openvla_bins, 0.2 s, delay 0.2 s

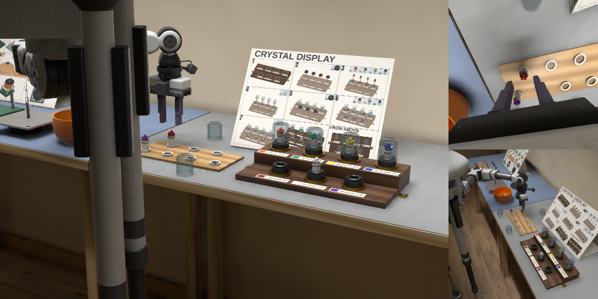R -151 -84 1858, 0 95 30, 87 15 -47, 42. Base. Camera 1355, 0 -96 -29

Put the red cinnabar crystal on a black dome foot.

128 142 133 128 128 128 97 128 128 128
